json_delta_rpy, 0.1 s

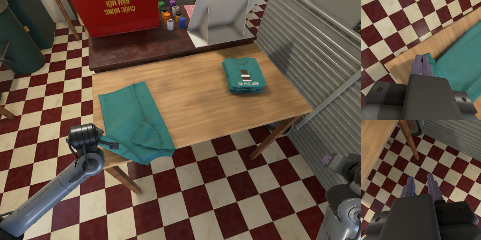R 475 -462 952, 51 -26 -82, -45 -89 0, 30. L 474 402 863, 27 38 -88, 95 -27 18, 3. Base. Head 8 58. Camera 229 9 1505, 53 7 -85, 14 -99 0

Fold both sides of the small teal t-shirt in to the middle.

{"left": {"position": {"x": -6.0, "y": 0.9, "z": 0.5}, "rotation": {"roll": 0.3, "pitch": -0.4, "yaw": -0.2}, "grip": 0.00}}
